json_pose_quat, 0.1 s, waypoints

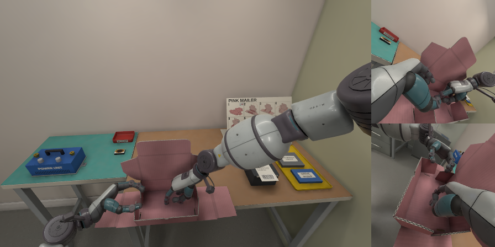R 618 87 22, -2 -9 -100, 2 100 -9, 0, tips 44 95 117, 40 136 149, 8 50 80. L 553 259 92, 22 -95 -21, -98 -21 -7, 51, tips 25 -27 152, 30 -95 154, 7 -101 154. Base. Head 9 32. Camera 191 14 685, 84 14 -53, 16 -99 0
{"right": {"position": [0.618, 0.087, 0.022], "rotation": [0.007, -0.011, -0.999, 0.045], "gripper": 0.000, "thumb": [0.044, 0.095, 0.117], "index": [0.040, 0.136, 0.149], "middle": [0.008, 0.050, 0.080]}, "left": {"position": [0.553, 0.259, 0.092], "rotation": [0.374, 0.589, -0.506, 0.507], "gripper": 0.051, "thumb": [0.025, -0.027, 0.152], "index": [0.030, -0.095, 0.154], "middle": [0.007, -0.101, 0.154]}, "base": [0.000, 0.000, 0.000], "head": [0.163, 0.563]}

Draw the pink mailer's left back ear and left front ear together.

{"right": {"position": [0.618, 0.085, 0.014], "rotation": [0.007, -0.009, -0.998, 0.066], "thumb": [0.045, 0.096, 0.117], "index": [0.039, 0.129, 0.152]}, "left": {"position": [0.559, 0.257, 0.086], "rotation": [0.366, 0.583, -0.513, 0.513], "gripper": 0.037, "thumb": [0.023, -0.034, 0.151], "index": [0.030, -0.088, 0.153], "middle": [0.005, -0.093, 0.154]}, "head": [0.156, 0.564]}
